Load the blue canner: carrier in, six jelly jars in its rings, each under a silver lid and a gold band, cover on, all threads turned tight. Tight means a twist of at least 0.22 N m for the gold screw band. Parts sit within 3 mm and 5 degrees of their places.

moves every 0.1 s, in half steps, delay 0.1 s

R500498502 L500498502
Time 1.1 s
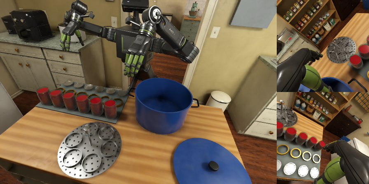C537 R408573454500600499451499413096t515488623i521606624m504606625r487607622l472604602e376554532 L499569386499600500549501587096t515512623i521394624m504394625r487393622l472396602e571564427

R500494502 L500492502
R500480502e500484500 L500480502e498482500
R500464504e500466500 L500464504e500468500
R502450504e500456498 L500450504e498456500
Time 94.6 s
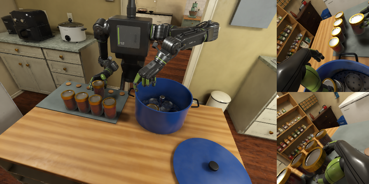C537 R447625422520531407402500479061t515508624i523584625m506584625r489543556l478542551e429634539 L512595390500600500588500548082t515501624i524405625m506405625r490460566l479461559e596539442

R562496502500512500500t504531495i499484498e544508463 L457498545500442502500e478468493
R562496502500512500500t504529496i499485499m500486498e556504470 L457498545500442500500e470490478
R560500500500510498500e552502470 L451498547500438500500e453498463
R558504498500510498500e536502462 L447498550498430500500
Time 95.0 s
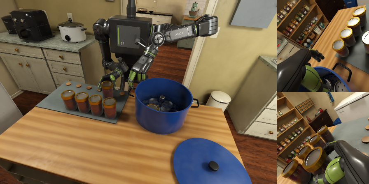C537 R460625422511531406401500488062t515508625i523584625m506584625r489543556l478542551e439636531 L503595400500600500561500580082t515501624i524405625m506405625r490460566l479461559e592533441

R550506499500508500500e523502456 L441498552498426500500
R528514502500504500500e502502464 L431504553498420500500
R508522503t503533494i499483498m500485496e480504473 L424514555500412500500
R498516504t503535494i499482498m500484496e481502483 L417526554500404500500
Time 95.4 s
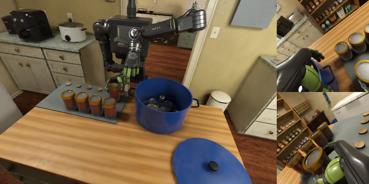C537 R469628422506531405400500494062t516508625i523584625m506584626r489543556l478542551e444637523 L491597411500600499509501600082t515501624i524405625m506405625r490460566l479461559e570526431

Re493500492 L413536548498400502500
L418546540498400502500
L426552533500402500500e359594489
L451562523500418500500e409624486
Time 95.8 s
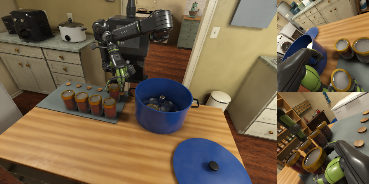C537 R469629422507531405400500493061t516508625i523584625m506584625r489543556l478542551e441637521 L473605420500600499440501580082t515501624i524405625m506405625r490460566l479461559e531529425

L479570511500438500500e453618489
Rt501534494i499483498m500485497 L496558504498464500500e480584495
L500538502e498554496
R500500502 L502518502
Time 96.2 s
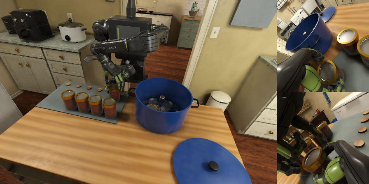C537 R469630422507531405400500493061t517507625i524584625m506584625r489543556l478542551e441637521 L468618422501600500414501551082t515501624i524405625m506405625r490460566l479461559e517552423

L500504500500500502500
L500502502
Rt501533495
Lt500495501i500503500m500503500
L502500502t500486500i500512500m500512500
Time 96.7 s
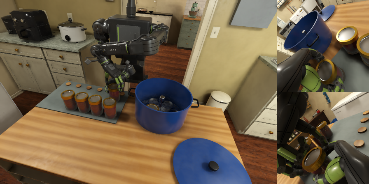C537 R469630422507531405400500493061t516508625i524584625m507584625r489543556l478542551e441636521 L468620422500600500414500550082t515501624i524405625m506405625r490460566l479461559e518555423

L506500502t500487500m500512500
L504500500t500497500i499500500m500503500
L502500502t501488500i499504500m500504499r500500498l500500499
Rt502534494 Lt502471497i499512500m500511498r500500497l500500497
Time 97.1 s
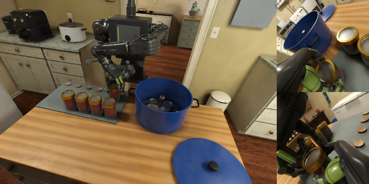C537 R469630422507531405400500493062t516507625i524583625m507584625r489543556l478542551e441636521 L469620422500600500414500551067t515494624i524411625m506412626r490460566l479461559e518555423

L502498502500502500500t503459492i499520499m500518496
R500498502500496500500 L502500500500516498500r500500497l501499497e508508497
R498498500500488500500 L502500500500536498500t502458490i498524498m499522496r500500497e516510495
R496498500500478500500 L502500500500562500500l501499498
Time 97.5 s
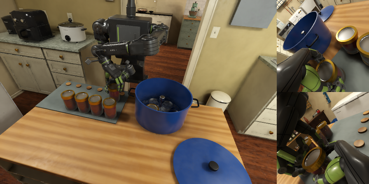C537 R469630422508531405400500492062t516507625i524583625m507584625r489543556l478542551e441637521 L469620422500600500416500555064t515492625i524412626m506413625r490460563l479460556e519556422

R494498500500470500500 L502502500500584500500r500500497l500500498
R494498500500466500500 L502502500500594498500l500500498
R496498500500466498500 L502504502500596498500t503459490i499521497m500519496r500499497l500500498e561466490
R496498500500466498500 L500504502500598500500t502462492i499519498m500517497l500499498
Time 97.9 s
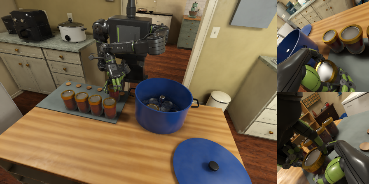C537 R468630421526531409404500473062t516507625i524584625m506584625r489543556l478542551e429637523 L469620422500600500458500591064t515492625i524413626m505414625r490460560l479460553e527553420

R496498500500466500500 L500504502502598500500t502463492r500499498
R496498498500466500500e421484491 L502504500502598498500t502465493i498517499m501516497r500499498l500499499e586478500
R498498498500466500500 L502504500500598498500t503467494m501515497
R498498498500466500500t501532495i499484498m499485497 L502504502500598500500t503468495i499516499m500515498r500498499e583484511
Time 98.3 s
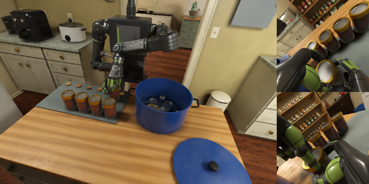C537 R468630421547531417413500450061t516508625i524584625m506584625r489543556l478542551e413634523 L469620422500600500528500596064t514492624i524413625m506414625r490459557l478459551e543547419

R498498498500464498500 L502504502502598500500i499515499m500514498
R498498498500466498500t501531495m500486497e429464483 L502504502502592500500t502469495e555476514
R498498498500470500500 L502506502502584500500
R500498498498474500500 L502504502502574500500t502468495
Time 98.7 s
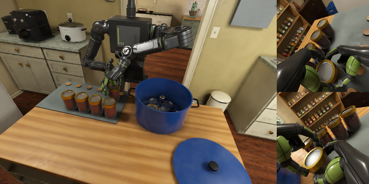C537 R467630421566531431428500431062t515508624i524584625m506584625r489543556l478542551e398628520 L469620422500600499583500555064t515493624i524413625m506414625r490457556l478458551e559542422

R500498498498480500500 L502504502502560500500t502467495e483450511
R500498498500484500500 L500504500502548500500i499516499
R500498498500484500500 L500504500502542498500e498508496
R500498498500484500500 L500504502500542498500t502465494m500515498e523562486
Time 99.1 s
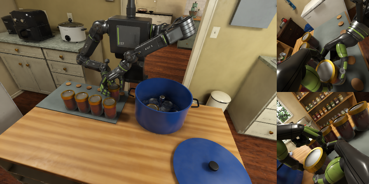C537 R467630421576531442439500421062t515508624i523584625m506584625r489543556l478542551e389623518 L469621422499600500599501512064t515493624i524413625m506414625r490457556l478458551e558533424

R502498498500482500500 L502504502502550498500i498516499e531602484
R502498496500478500500t501533495 L502506504502562498500e521618487
R502498496500474500500 L502506504504570500500e497610488
R500498496498472500500 L502506502504582498500t502466494
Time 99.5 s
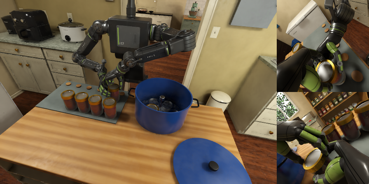C537 R467630421583531453450500413062t515508624i523584625m506584625r489543556l478542551e383618515 L468621422500600499597500476064t515493624i524413625m506414625r490457556l478458551e563551422

R500498494498468500500 L502506502502592498500
R500498494500466500500t502534494i499483498m500485497 L500504504500598498500
R500498496500466500500 L500504504500598498500e411518492
R500498496500466500500 L500504502502598498500
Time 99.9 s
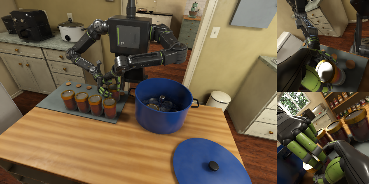C537 R467630420591530472471500404062t515507625i523583625m506584625r489543556l478542551e375609508 L469621422499600500563500422064t515493624i524413625m506414625r490457556l478458551e553563419

R500498494498466502500 L500502502500598498500e402498501
R500498494498466502500 L502502502500598498500e400484505
R500498496500466500500 L502502502500598498500
R500498496500466500500 L502502502500598498500
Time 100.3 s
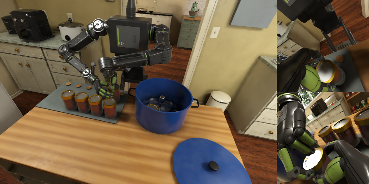C537 R467630420595531495495500400062t516507625i524583625m507584625r489543556l478542551e370599497 L469621422500600501497501400064t515492624i524413625m506414625r490457556l478458551e534563419

R502498496500466500500 L502502502500596498500
R502498496500472500500 L502500502500580498500
R502498498500478502500 L504500502498560498500
L506500502498534500500
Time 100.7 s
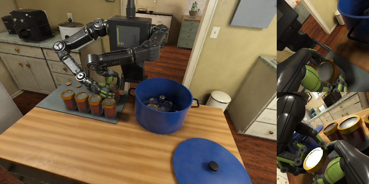C537 R467630419594530516517500402062t516507625i524584625m507584625r489543556l478542551e370591487 L468622422500600501436501423064t518493624i523413625m505414625r490457556l478458551e520562422

L504500502500514500500t494467494
R502498504500496500500 Lt491468495i500515499m502513498
Rt500533494i499484498m499486498 Lt490469495i501514499
Lt489469495
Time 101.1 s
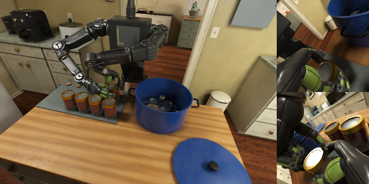C537 R467630419593531520521500402062t516507625i524584625m507584625r489543556l478542551e370589485 L468622422500600500426500433063t522492624i523414625m504415625r490457556l478458551e518561423

Rt500527496i499487499m500489498 Lt488470495
Rt500510500i500495500m500496500 Lt488470495
R504496502t500499500i500501500m500501500 Lt488469495
Rt500497500i500503500m500503500 Lt488467494m503514498
R502496502500498500500t500496500i500505500m500505500 L502498504
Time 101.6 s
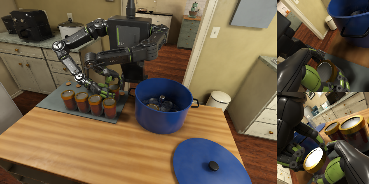C537 R467630419593530521522500402064t516505625i523584625m506584625r489543556l478542551e370589485 L469622421500600500426500433064t515493624i524414625m505414625r490457556l478458551e518561423

R492496505500512500500t500488499i500514500m500515500r500498503l500500502 L504486504t501465494i498513499m501517497
R485496509500526500500t499487499i500511501r500498506l501498505 L506468502t506466494m499519496e500476498
R479498515500536500500t499492499i500509500m500509500r500499505l500499503 L510450499500490500500t510467495
R477498520500542502500t499500500l501498505 L514438499500478500500t510467495m499519496
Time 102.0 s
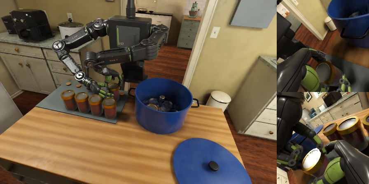C537 R465629420594530513513500401090t516493624i524597625m506597625r490541559l478541553e368590490 L469619421500600500425501434063t505491623i526416625m508412626r490457556l478458551e518559423

R475498520500544502500r500500502 L518432499500472500500e528462494
R467498516500546500500 L522426495500458502500t506467495m500517497e536458492
R449498515500546500500t500501500r500500502l500500502 L527418490500438502500e555462490
R435498516500544500500r500500502 L535410488500422500500e576458493
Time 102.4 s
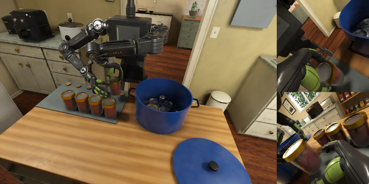C537 R460629422594531486486500401093t515492624i524600625m506600625r490541562l479539558e369600509 L472608421501600500437501422063t511492624i525415625m507413625r490457556l478458551e525552421

R421494515500542500500r500500502 L541400485498410500500e590454496
R411494514500538498500r500500502 L549396483500404502500t505466494i497514499e606454503
R407494512500534498500 L563406476500400502500e623458514
R404496510500534500500 L578422467500400500500e630466525
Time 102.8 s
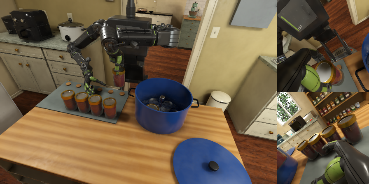C537 R441628424584531455452500412092t515493624i524600625m506600625r490541565l478539559e372604530 L480586417500600500501500400063t513492624i525415625m507413625r490457556l478458551e545542420

R406496510498536500500 L592448460500400500500e637480537
R408494510498536498500 L599466453500402500500e636490549
R406494510500536498500 L603480451500402500500e626498558
R408496506500534500500 L599488453500400500500e615504565
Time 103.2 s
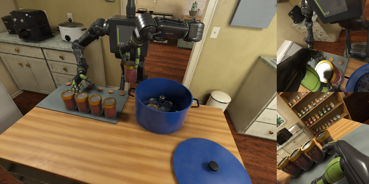C537 R420627425569531435432500427092t515493624i524600625m506600625r490541566l478539559e376604545 L498574408500600500569500427063t514492624i525414625m507413625r490457556l478458551e574537428

R413496494500530500500e521514517 L584502460500400500500e601504569
R428496473500524500500e509520487 L562520472500402500500e585506569
R460500441500516498500e494526444 L535550484500404500500e566510560
R490504416e488530415 L512572493500406500500t504467494
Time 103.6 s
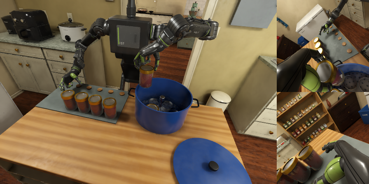C537 R401627423553532422417500444092t515493624i524600625m506600625r490541566l478539559e380606548 L516576399500600500600500493063t514492624i525414625m507413625r490457556l478458551e596538442

R515506419e498532416 L500580498498414498500
R530510434e511534429 L498580502498424498500
R537510447e518534439 L500580504498432500500
R533504460e517526451 L500588504498440500500
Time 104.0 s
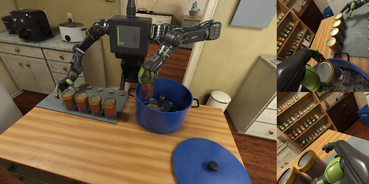C537 R402628406551531420416501446092t515493624i524600625m506600625r490541566l478539559e379612532 L518593398500600501584499554063t515492624i525414625m507413625r490457556l478458551e603540449

R524500470e512516463 L500588504498452500500
R511498485 L498566502498474500500
L498538502
L498512502
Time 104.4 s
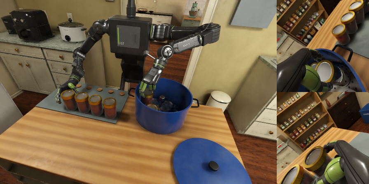C537 R408629399551531420416500446092t515493624i524600625m506600625r490541566l478539559e382616524 L518611398500600500562500579063t516492624i525414625m507413625r490457556l478458551e602543447

hold
hold
Lt502468495
hold
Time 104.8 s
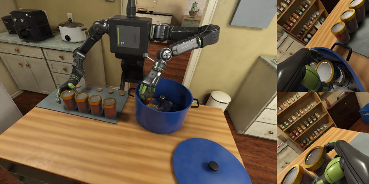C537 R408629399551531420416500446092t515493624i524600625m506600625r490541566l478539559e382616524 L518613398500600500562500579063t516492624i525414625m507413625r490457556l478458551e601544446

L500496502
R498498502
hold
hold
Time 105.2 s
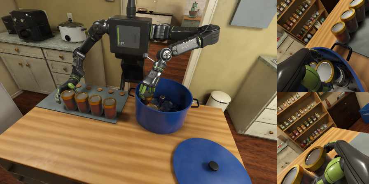C537 R407629399551531420416500446092t515493624i524600625m506600625r490541566l478539559e382616524 L518613398500600500562500579064t516492624i525414625m507413625r490457556l478458551e601544446

R498498504498498500500t500503500i500497500m500497500 L498506506
R498498504498496500500t500513500i500487500m500487500 L497518508
R500498504500498500500t500513500 L497520508
R502498504500502500500t500512500i500488500m500488500 L498516504
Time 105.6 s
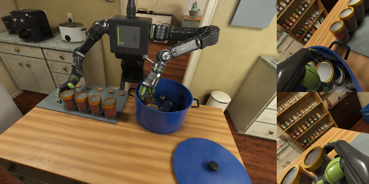C537 R407629399553531421417500445075t515502624i523591625m506592625r490541566l478539559e382616524 L517616399500600500561500579064t516492624i525414625m507413625r490457556l478458551e601545445

Rt500504500i500498500m500498500 L500514502
Rt501516499i500493500m500493499r500500498l501500498 L500512502
R500498502t502531496i499485500m500486498r500500497 L500510504
Rt503541491i499479498m500480496l501500497 L500508502
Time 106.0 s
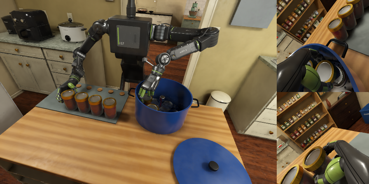C537 R407629400552531420416500446063t515509624i524586625m506587625r490541565l479539558e382616525 L517620399500600500561500579064t516492624i525414625m507413625r490457556l478458551e601547445

Rr500500497
Rt503542489i498477497m499478495r500500497l501500498
Rl501501498
Rt503541490r500501497l500500498
